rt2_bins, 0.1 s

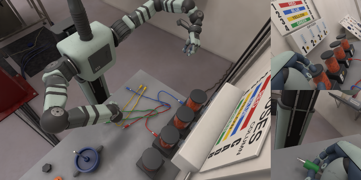R 263 -127 19, -34 -24 -91, -56 83 0, 3, tips 15 26 90, 16 46 92, 6 37 57, -8 34 51. L 467 303 284, -2 -53 -85, -76 57 -33, 14, tips 14 -21 90, 14 -58 92, 6 -36 63, -8 -34 55. Base. Camera 675 -316 861, -38 40 -83, 75 66 -3

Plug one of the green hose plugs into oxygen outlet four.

0 128 128 128 128 128 128 255 128 128 128 128 128 128 128 128 128 128 128 128 128 128 128 128 128 128 211 128 128 128 128 128 128 128 128 128 128 128 128 128 128 128
